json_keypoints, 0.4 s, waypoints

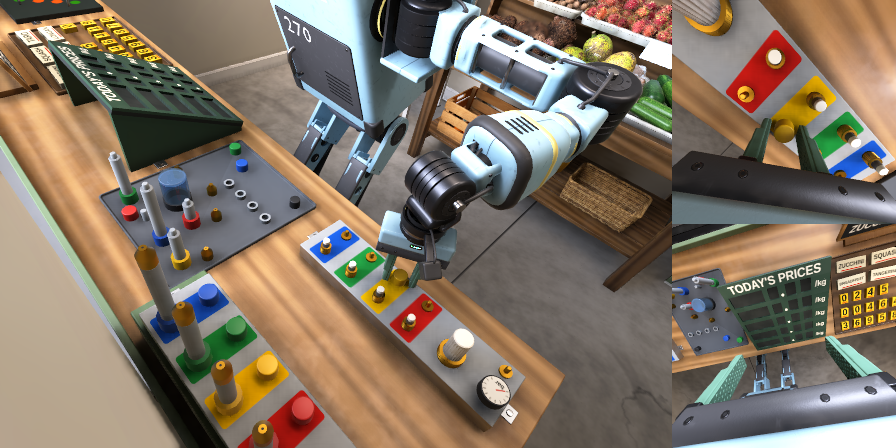R 438 -193 374, 0 0 -100, 0 -100 0, 110. L 353 526 48, 0 0 -100, 52 -85 0, 36. Base. Camera 739 676 575, -53 -43 -73, -72 68 12
{"right": {"points": [437.9, -193.2, 494.0, 438.3, -127.9, 374.2, 438.3, -257.9, 373.8]}, "left": {"points": [352.3, 525.6, 167.6, 367.4, 502.0, 47.6, 338.4, 549.5, 47.6]}, "base": [0.0, 0.0, 0.000]}

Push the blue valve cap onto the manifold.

{"right": {"points": [437.9, -193.3, 493.9, 438.3, -127.9, 374.1, 438.3, -257.9, 373.8]}, "left": {"points": [352.6, 517.5, 194.8, 367.4, 494.1, 74.8, 338.5, 541.6, 74.8]}}
